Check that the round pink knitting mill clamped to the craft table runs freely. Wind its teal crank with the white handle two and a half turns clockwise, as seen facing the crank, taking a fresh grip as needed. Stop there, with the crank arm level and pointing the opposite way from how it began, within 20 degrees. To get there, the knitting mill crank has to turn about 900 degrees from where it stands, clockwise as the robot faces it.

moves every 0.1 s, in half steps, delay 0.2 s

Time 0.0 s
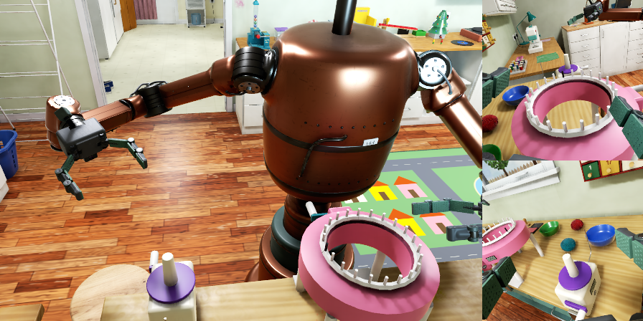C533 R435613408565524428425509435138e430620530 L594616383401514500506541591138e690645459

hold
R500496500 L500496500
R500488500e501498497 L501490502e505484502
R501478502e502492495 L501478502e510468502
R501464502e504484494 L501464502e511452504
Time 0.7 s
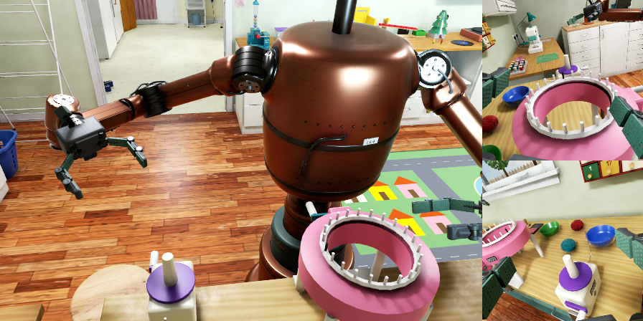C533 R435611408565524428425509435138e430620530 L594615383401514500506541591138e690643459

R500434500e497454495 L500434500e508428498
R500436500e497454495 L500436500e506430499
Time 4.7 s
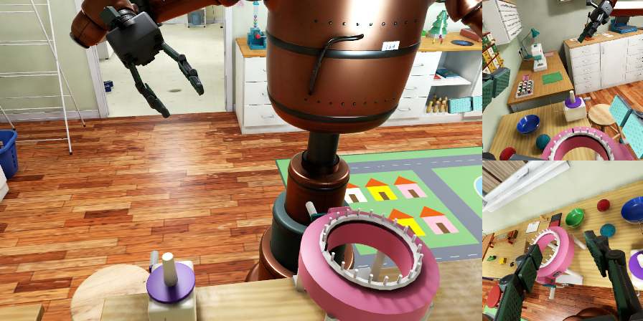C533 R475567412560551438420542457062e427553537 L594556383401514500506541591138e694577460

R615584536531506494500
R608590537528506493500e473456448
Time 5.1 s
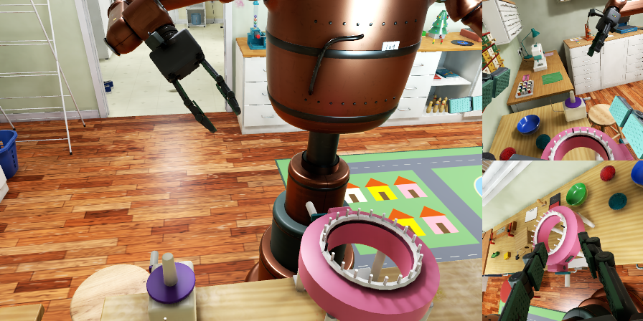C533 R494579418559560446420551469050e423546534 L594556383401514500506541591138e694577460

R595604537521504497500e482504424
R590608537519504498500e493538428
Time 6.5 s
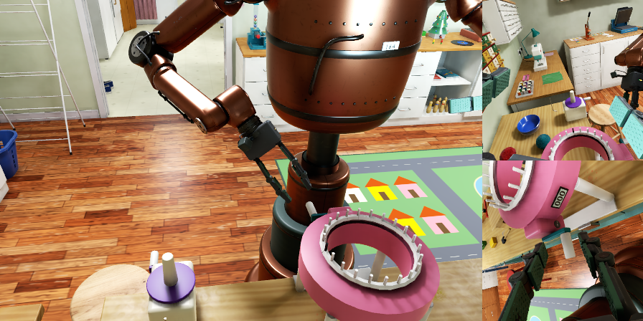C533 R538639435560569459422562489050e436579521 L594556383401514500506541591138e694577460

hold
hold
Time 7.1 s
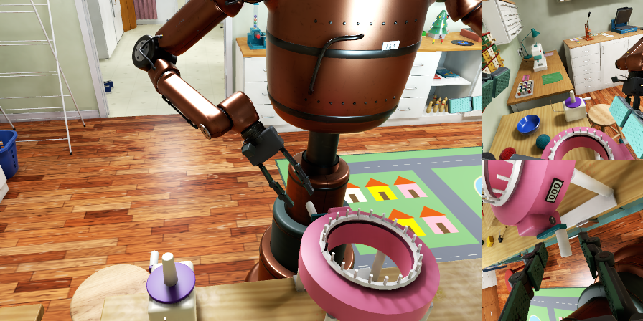C533 R539642436560570460422561490050e437581521 L594556383401514500506541591138e694577460

R541544485500500500460
R533536486500498500460
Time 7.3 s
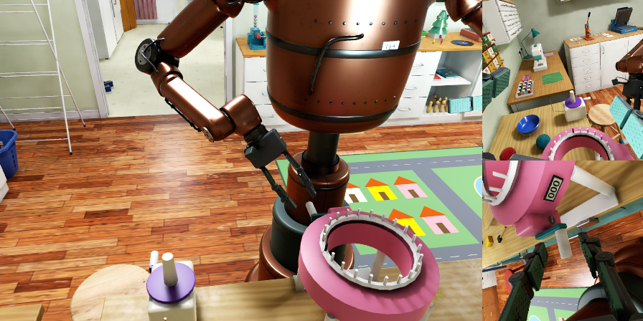C533 R542645435560570460422561490048e439583520 L594556383401514500506541591138e694577460

R522526490500500500462
hold
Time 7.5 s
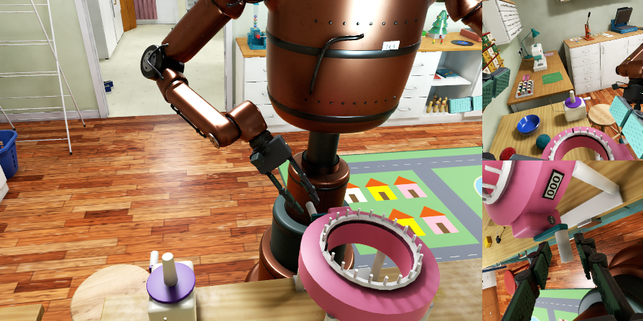C533 R546649434560570460422561490034e443587520 L594556383401514500506541591138e694577460

R506506499500500500500
R506502499
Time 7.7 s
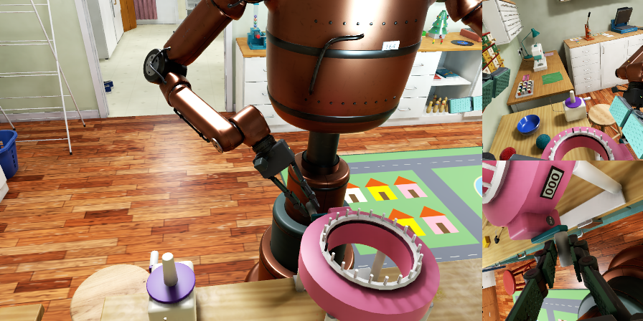C533 R547651433560570461422561489020e445590518 L594556383401514500506541591138e694577460

hold
hold
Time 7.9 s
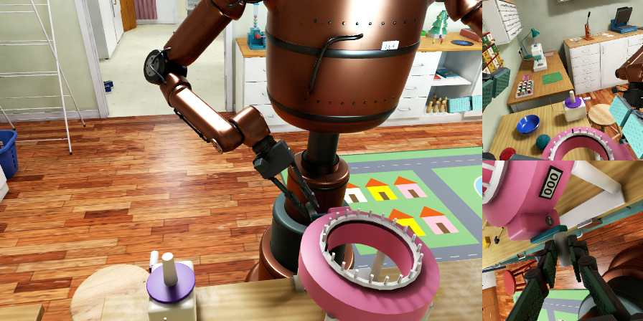C533 R547651433560570460422561490019e445590519 L593556383401515500506541591138e694577460

R504514498
R504526498
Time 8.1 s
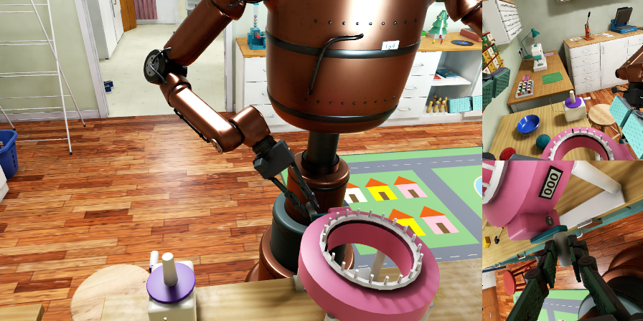C533 R547651433560570460422561490019e445590519 L594556383401514500506541591138e693577460

R511544499
R521558501
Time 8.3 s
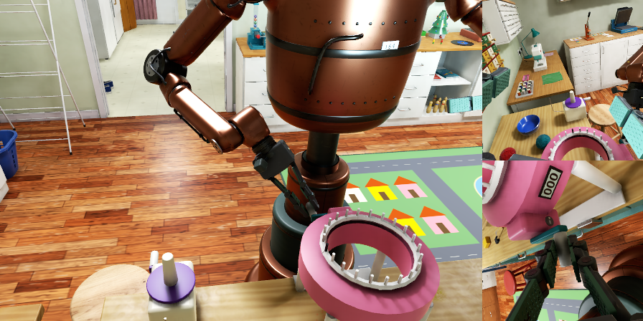C533 R547651433561569461422562490019e445590519 L594556383401514500506541591138e694577460

R534564502e539536497
R546564505
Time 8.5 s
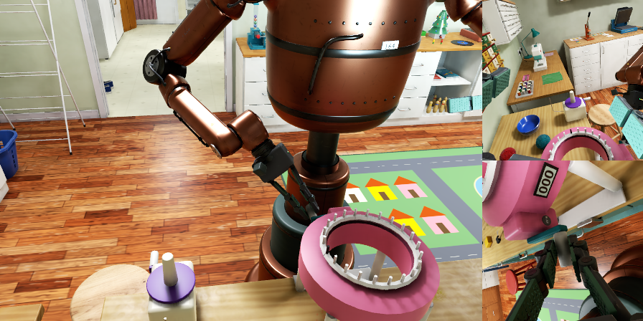C533 R547654433562568461423563489020e445590518 L594556383401514500506541591138e694577460

R555556505
R565550507
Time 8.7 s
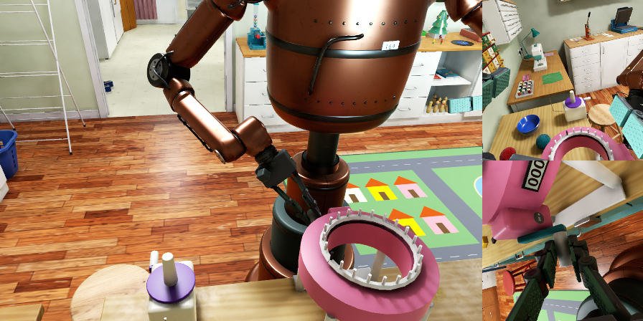C533 R550659434561569460422562490020e447592518 L594556383401514500506541591138e694577461

R570538507
R572526508
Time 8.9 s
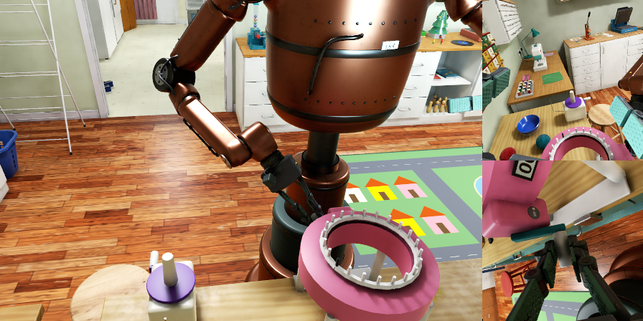C533 R554663434560569460422562490020e451595518 L594556383401514500506541591138e694577460

R572510508
R570496509
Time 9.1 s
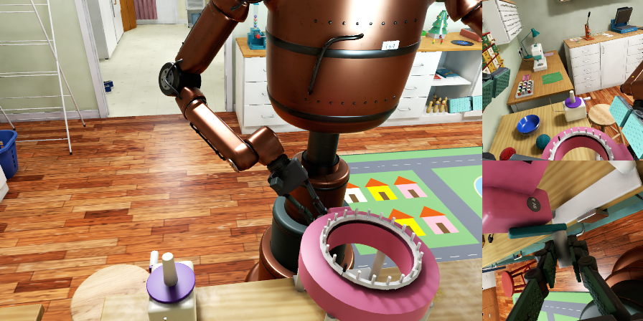C533 R559666435561569460423562489019e455598518 L594556383401514500506541591138e694577460

R568480508
R563466506e554526512
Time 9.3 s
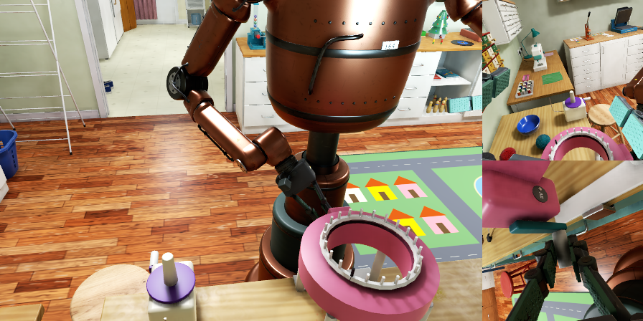C533 R564667436560569460422562489019e461602520 L594556383401514500506541591138e693577460

R558452506e549522510
R551442505e543516511
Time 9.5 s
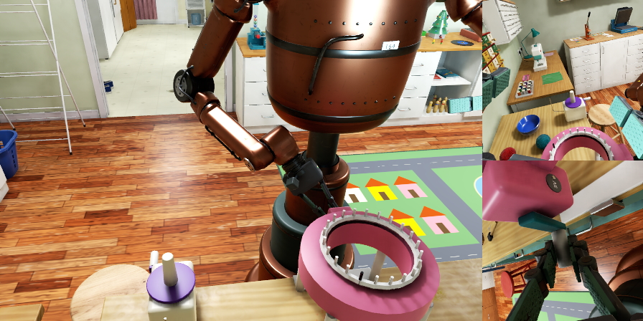C533 R569666436560570461422562490019e465604521 L594556383401514500506541591138e693577460

R538436502e535512512
R525434501e527508511
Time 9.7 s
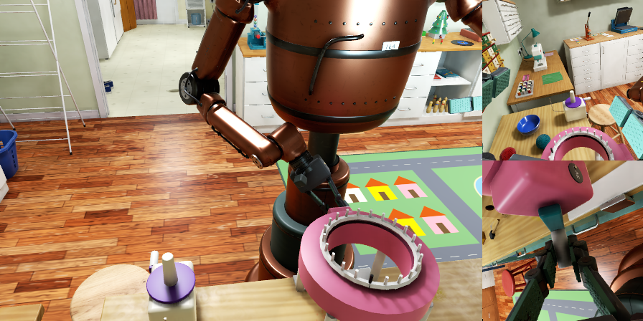C533 R573663437560570461422562490019e469606522 L594556383401514500506541591138e694577460

R511434499
R499434498
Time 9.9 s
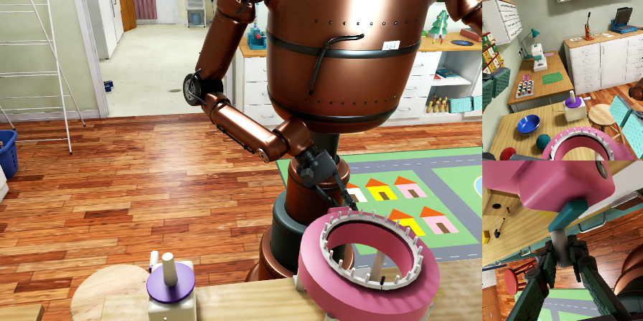C533 R577659437560570462422562490019e472607522 L594556383401514500506541591138e694577460

R483436497
R471434494
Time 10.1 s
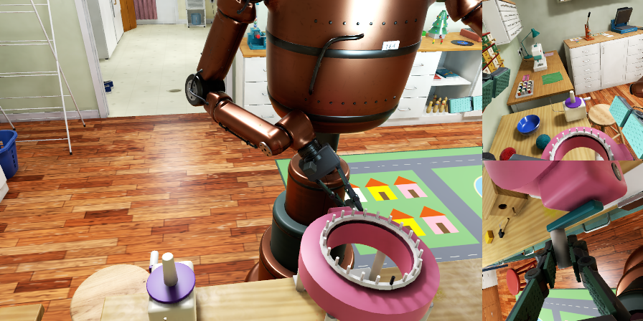C533 R577654438560570461422562490019e474607523 L594556383401514500506541591138e694577460

R456438492
R445442491
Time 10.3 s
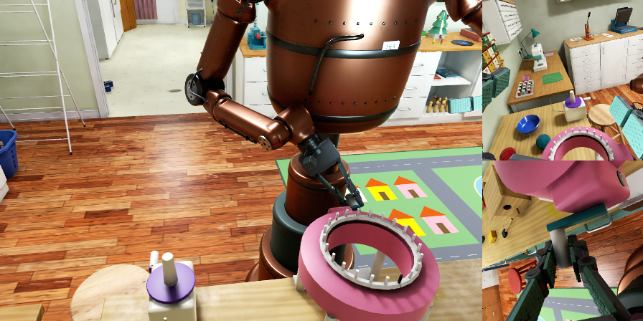C533 R576649437561570461422562490019e473607523 L594556383401514500506541591138e693577460

R435450489
R430460489
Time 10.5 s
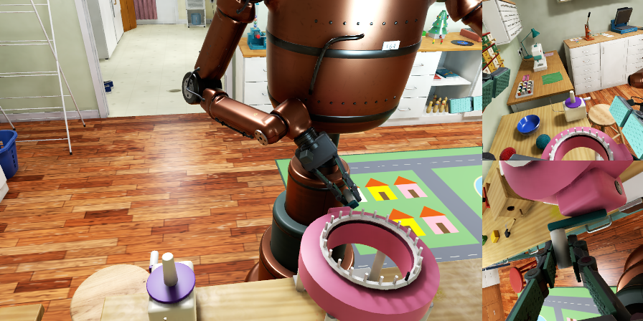C533 R573645437561570462422562490019e471606523 L594556383401514500506541591138e693577460

R426474489
R426486489
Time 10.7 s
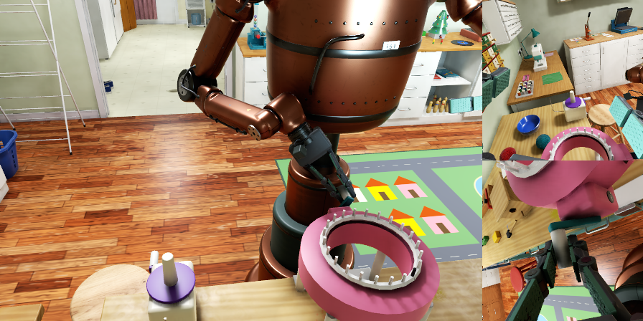C533 R569642436561569462423562489019e467605523 L594556383401514500506541591138e693577460

R428502488e439460502
R428516488
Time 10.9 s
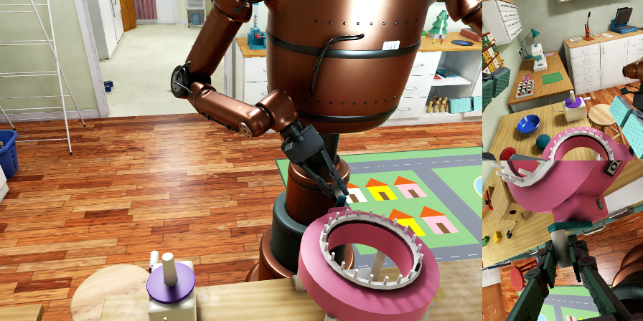C533 R564640436561569462423563489019e463602522 L594556383401514500506541591138e693577460

R433532490
R435546489
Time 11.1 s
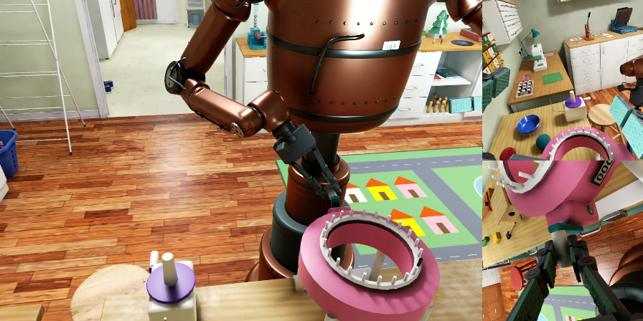C533 R559640435561569462423563489019e458599522 L594556383401514500506541591138e693577460

R445560491
R455568493
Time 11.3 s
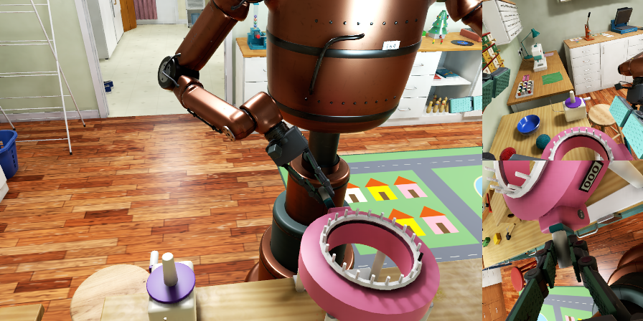C533 R554641434562568461423563489019e453596522 L594556383401514500506541591138e693577460

R467574496
R480572496
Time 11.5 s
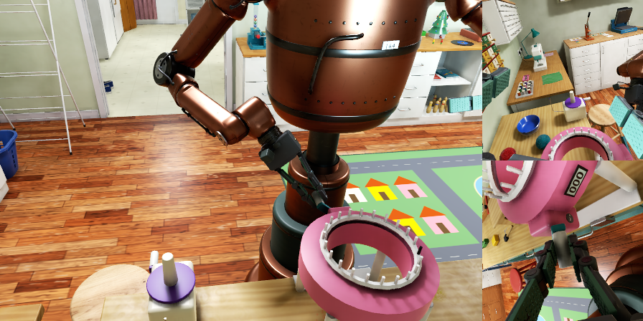C533 R550645434562568461424563489020e450593523 L594556383401514500506541591138e693577460

R495574498
R507572501
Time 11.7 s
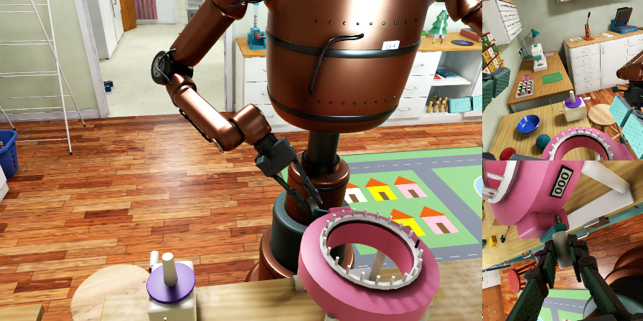C533 R549650433562568460424563489020e449592523 L594556383401514500506541591138e693577460

R517564503
R521556503
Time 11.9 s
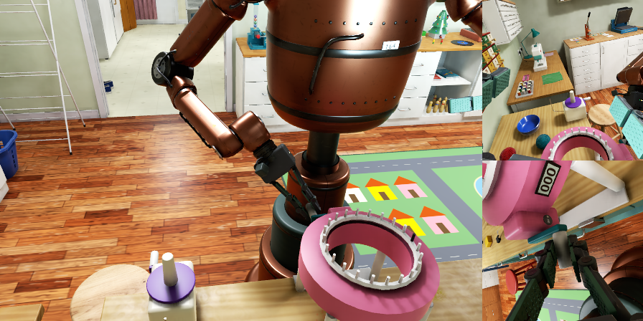C533 R548654433562568460423563489019e449593522 L594556383401514500506541591138e694577460

R517538503
hold
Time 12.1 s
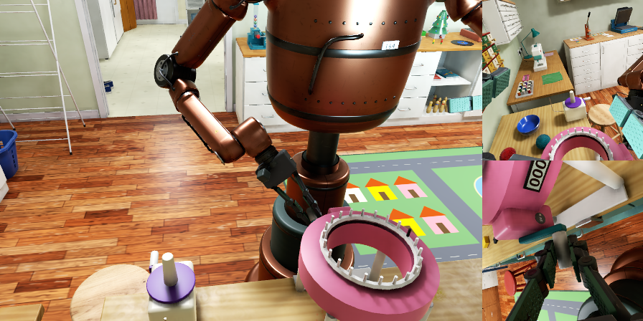C533 R550659433561568460423563489019e451594522 L594556383401514500506541591138e694577460

hold
hold
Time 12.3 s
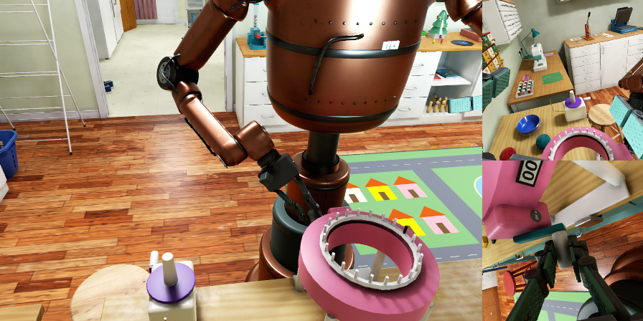C533 R551661434561568460423563489019e453596522 L594556383401514500506541591138e694577460

hold
hold
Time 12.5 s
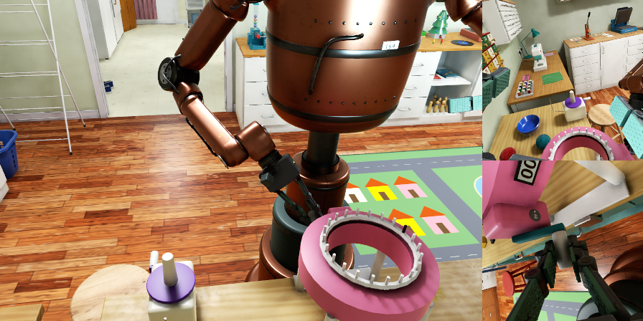C533 R552661434561568460423562489019e454596522 L594556383401514500506541591138e694577460

R510518502
R521526503
R540536505e539528497
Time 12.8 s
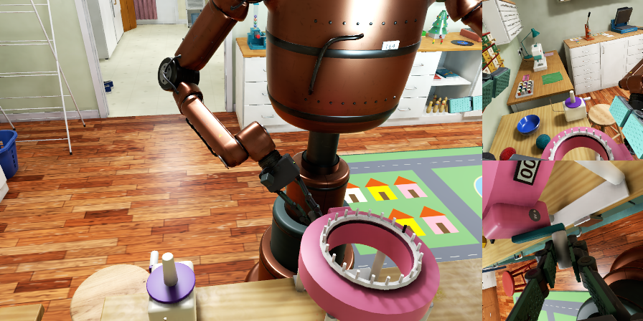C533 R552662434561568460423562489019e454596522 L594556383401514500506541591138e694577460

R559538507e553536499
R570530509
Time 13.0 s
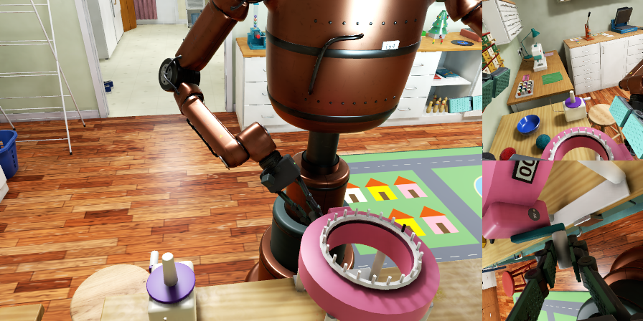C533 R553663434561568460423562489019e455597522 L594556383401514500506541591138e694577460

R576518511
R576500511
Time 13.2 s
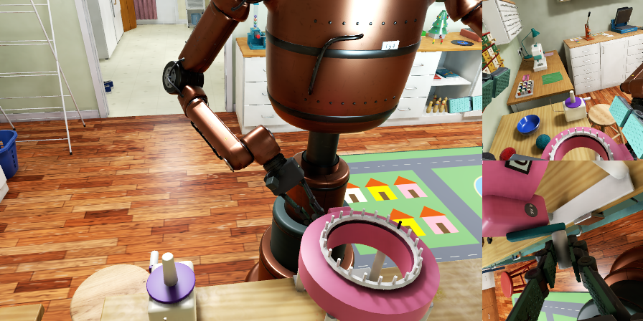C533 R556666434560569460422562489019e458599523 L594556383401514500506541591138e694577460

R573482510
R569464509
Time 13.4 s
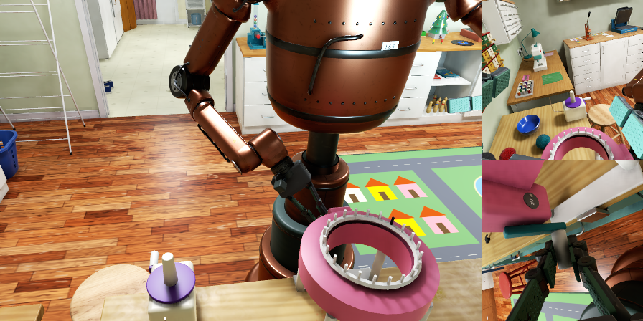C533 R561668435560569460422561489019e463602523 L594556383401514500506541591138e694577460

R562448508
R552434506
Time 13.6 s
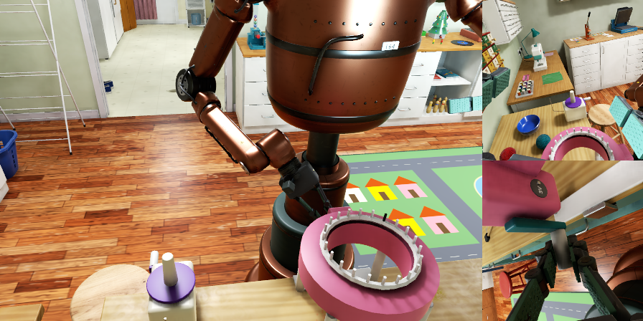C533 R567669436560570461422561490019e468605524 L594556383401514500506541591138e694577460

R540432505
R529434504
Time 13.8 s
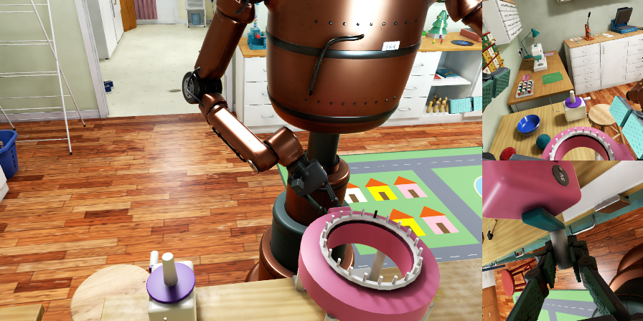C533 R572666436561570462422562490019e472607524 L594556383401514500506541591138e694577460

R517436503
R503436501
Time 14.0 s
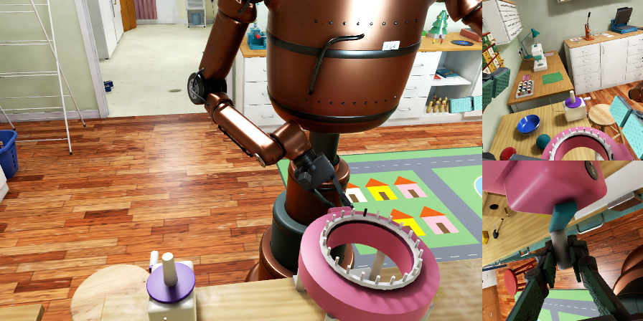C533 R576661437561569461422562490019e476608526 L594556383401514500506541591138e694577460

R491436500
R477436498e481494498
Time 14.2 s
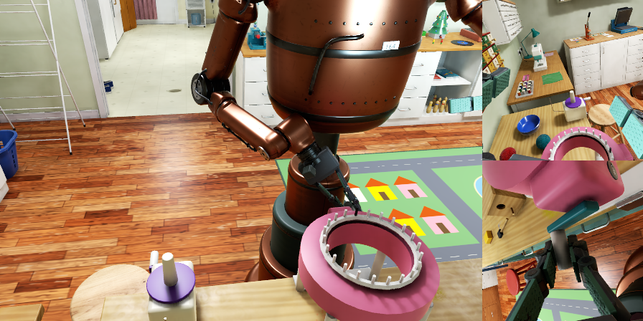C533 R578656437561569461422562490019e478608527 L594556383401514500506541591138e693577460

R464436495e469490495
R451442495
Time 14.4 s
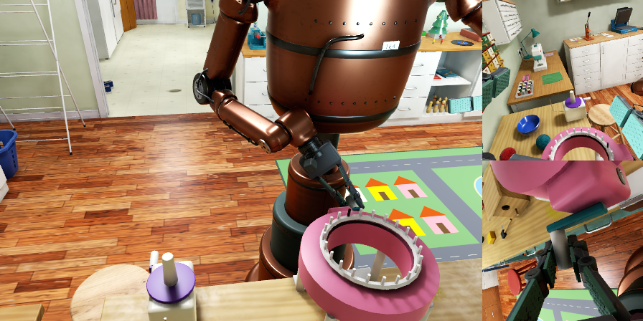C533 R577651437560569461422562490019e479608528 L594556383401514500506541591138e693577460

R441444493
R434452491
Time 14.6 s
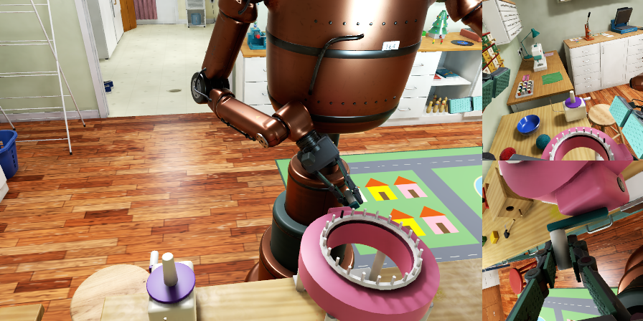C533 R575647437561569461422562490019e476607527 L594556383401514500506541591138e693577460

R431460491
R431472491
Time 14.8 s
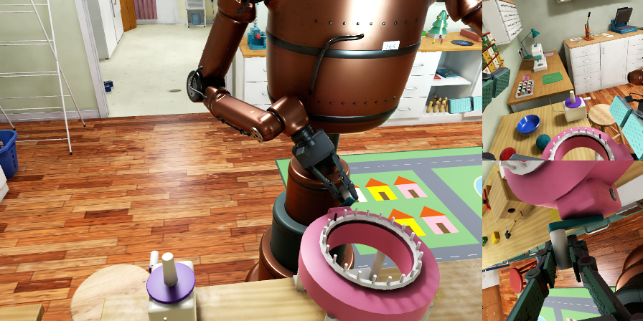C533 R571643436560570461422562490019e473606527 L594556383401514500506541591138e693577460

R431486491
R431500491
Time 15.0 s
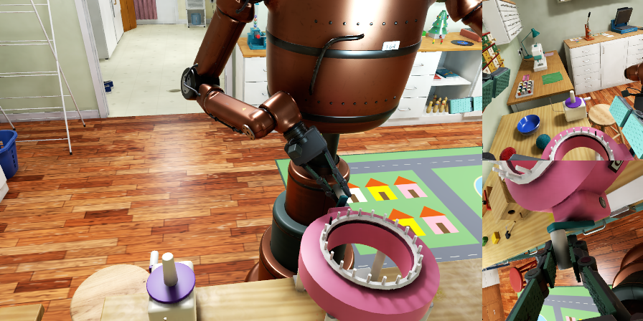C533 R566641436561570462422562490019e468604526 L594556383401514500506541591138e694577460

R431514490
R434530491
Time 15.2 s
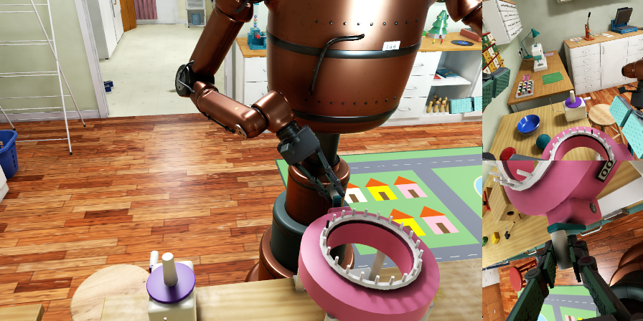C533 R561641435561570463422562490019e464602526 L594556383401514500506541591138e694577460

R437544492
R446556493
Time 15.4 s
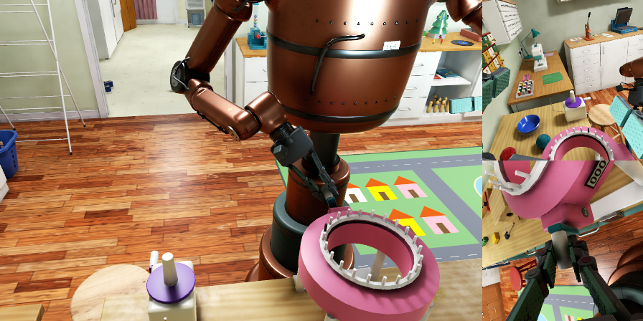C533 R557641434561569462423563489019e460600526 L594556383401514500506541591138e694577460

R455566495
R470574497
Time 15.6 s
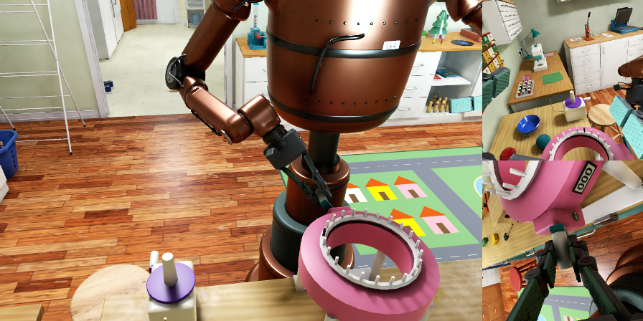C533 R553643434562569462423563489019e457597527 L594556383401514500506541591138e693577460

R487576500
R503580501e515514495
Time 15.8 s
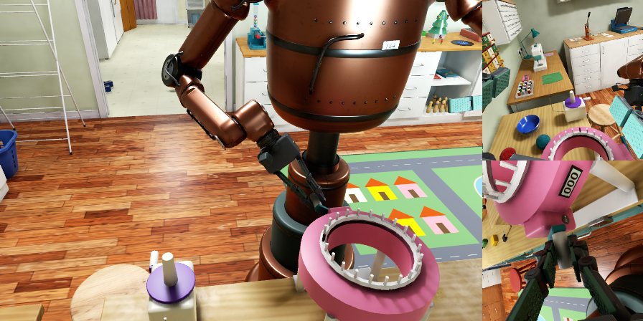C533 R550647433562568461423563489019e455596527 L594556383401514500506541591138e693577460

R520578504e528522493
R537574507e539530493
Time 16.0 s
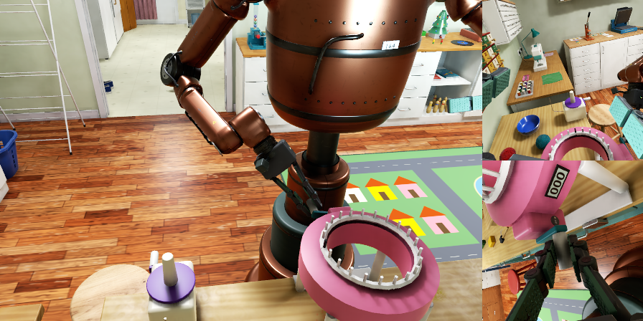C533 R548651433562567460424563488020e455595528 L594556383401514500506541591138e693577460

R551570509
R563558512
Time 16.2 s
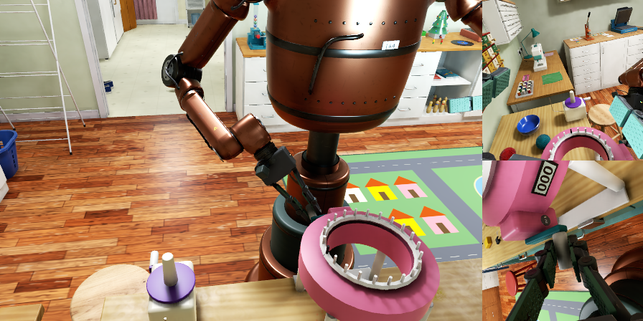C533 R549656433561568459423563489019e456596527 L594556383401514500506541591138e693577460

R572548512
R579530513
